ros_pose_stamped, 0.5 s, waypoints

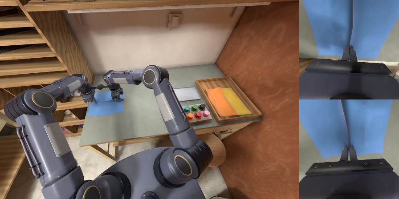R 586 19 13, 0 0 -100, 97 -24 0, 5. L 626 193 13, 1 0 -100, -97 24 0, 2. Base. Camera 43 -25 674, 57 -21 -80, -34 -94 0
right_pose: {position: {x: 0.5861, y: 0.0194, z: 0.0135}, orientation: {x: 0.788, y: 0.616, z: 0.002, w: 0.001}}
right_gripper: {position: 0.0054}
left_pose: {position: {x: 0.6260, y: 0.1934, z: 0.0134}, orientation: {x: -0.618, y: 0.786, z: -0.001, w: 0.002}}
left_gripper: {position: 0.0022}
base: {forward: 0.0000, left: 0.0000, turn_left: 0.000}

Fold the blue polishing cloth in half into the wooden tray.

right_pose: {position: {x: 0.5865, y: 0.0189, z: 0.0117}, orientation: {x: 0.788, y: 0.616, z: 0.005, w: -0.001}}
right_gripper: {position: 0.0004}
left_pose: {position: {x: 0.6257, y: 0.1932, z: 0.0125}, orientation: {x: -0.618, y: 0.787, z: -0.001, w: 0.001}}
left_gripper: {position: 0.0003}
